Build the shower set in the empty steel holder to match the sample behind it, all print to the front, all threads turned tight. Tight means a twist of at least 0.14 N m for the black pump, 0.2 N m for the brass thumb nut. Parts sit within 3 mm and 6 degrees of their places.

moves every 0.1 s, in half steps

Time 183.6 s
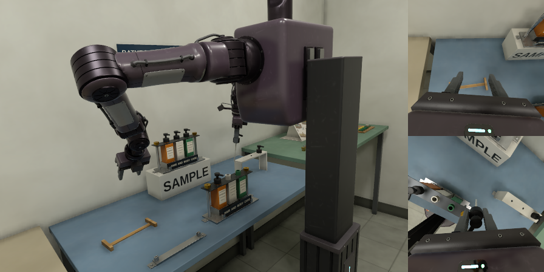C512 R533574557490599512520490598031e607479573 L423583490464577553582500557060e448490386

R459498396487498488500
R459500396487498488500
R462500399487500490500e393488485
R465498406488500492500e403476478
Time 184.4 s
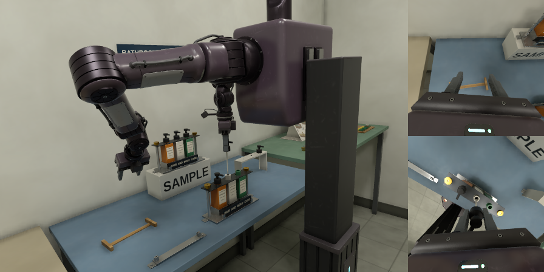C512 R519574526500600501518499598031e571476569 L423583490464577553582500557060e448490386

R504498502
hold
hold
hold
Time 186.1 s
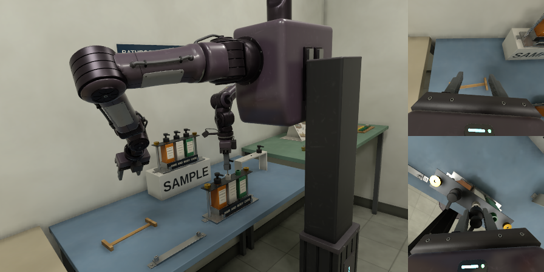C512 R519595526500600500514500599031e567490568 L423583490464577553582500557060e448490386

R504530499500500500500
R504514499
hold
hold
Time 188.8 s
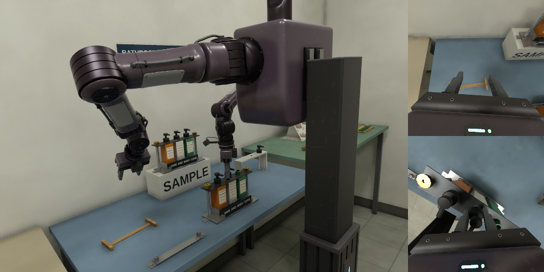C512 R519604526500600500514500599031e566494567 L423583490464577553582500557060e448491386

R503500500500544500500
R503500500500588500500
R503500500500602500500
R504500499500604500500e511522501
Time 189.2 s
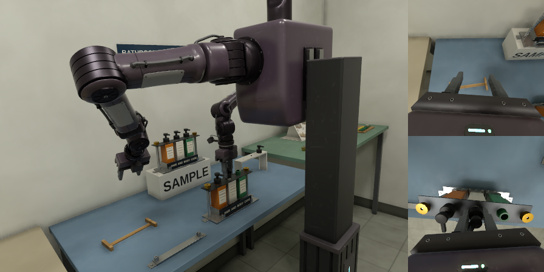C512 R519604526500600500569500573031e569498568 L423583490464577553582500557060e448491386

R504500499500604500500
R502500499500604500500
R502500499500604500500
R502500499500604500500
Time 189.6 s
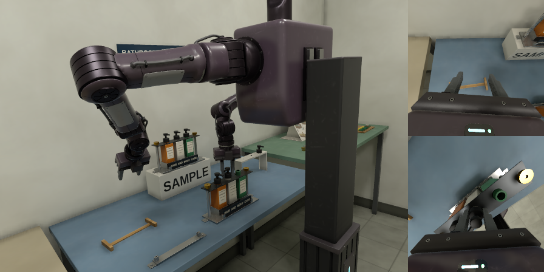C512 R519604526500600500600500503031e572504568 L423583490464577553582500557060e448491386

R502500499500604500500
R502500499500604500500e510522497
R502500499498604501500
R502500499498604501500e509514498
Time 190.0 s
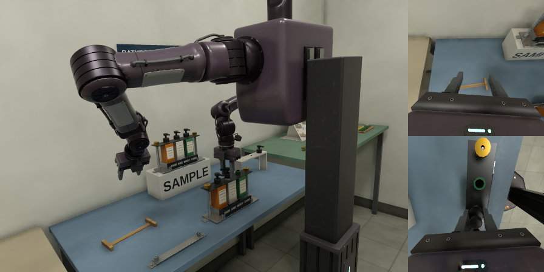C512 R520604526500600500572500431031e575509567 L423583490464577553582500557060e448490386

R502500499500604500500e497500500
R502500499500604500500
R500500500500604500500e500502500
R500500500498604501500e497496500
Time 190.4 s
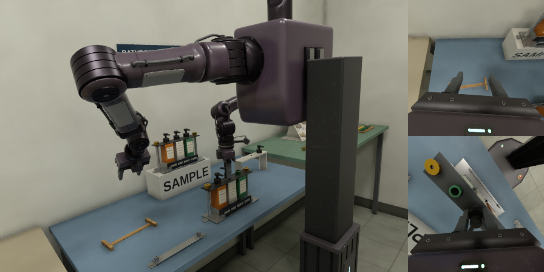C512 R520605526500600500502500400031e575510567 L423583490464577553582500557060e448490386

R500500500498604501500
R500500500500598500513
R500500500500562500500
R500500500498522501500
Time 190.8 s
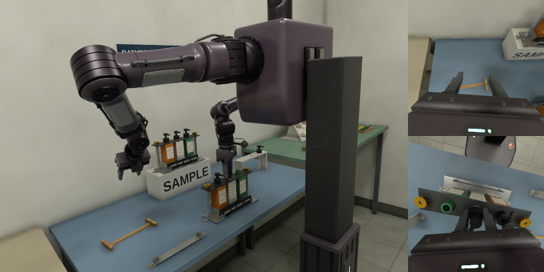C512 R520605526501600500448501415031e576513566 L423583490464577553582500557060e448490386

hold
hold
hold
R506490500e495486504
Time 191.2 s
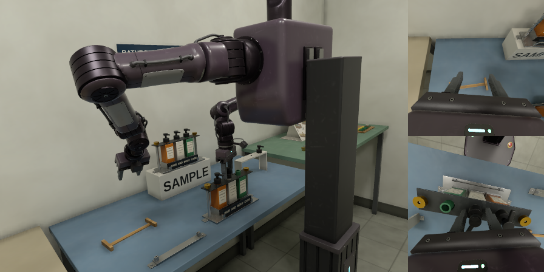C512 R519605526500600500448500415044e576513566 L423583490464577553582500557060e448490386

R506450500e488450513
R503414500501492502500e480410520
R503436500500454500500e473406512
R504478499499412498500e476436502
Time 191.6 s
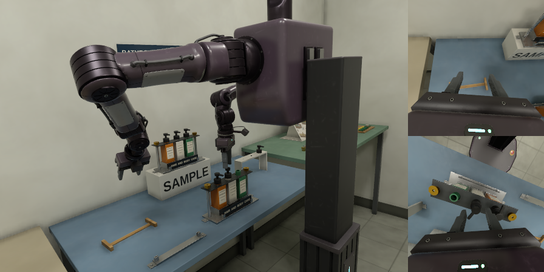C512 R519592526500600500461500408044e573497570 L423582490464577553582500557060e448490386

R503498500500392500500
R503498500500390500500
R503498500500390500500
R504500499500390500500
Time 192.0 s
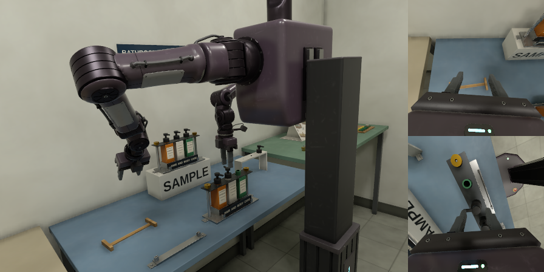C512 R519592526500600500550500414044e570491569 L423583490464577553582500557060e448491386

R502498499498390501500
R503498500500390500500
R503498500501390502500
R504500499500390500500e484474493
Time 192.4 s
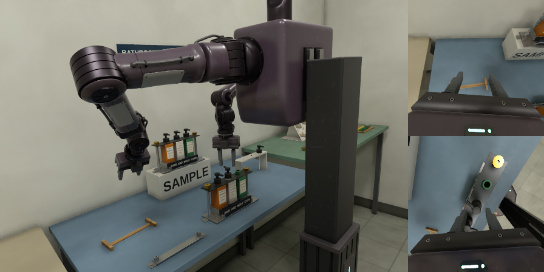C512 R519592526500600500598500479044e568487569 L423583490464577553582500557060e448491386

R503500500500390500500
R503498500500390500500
R504498499498390501500e484468490
R503498500498390501500
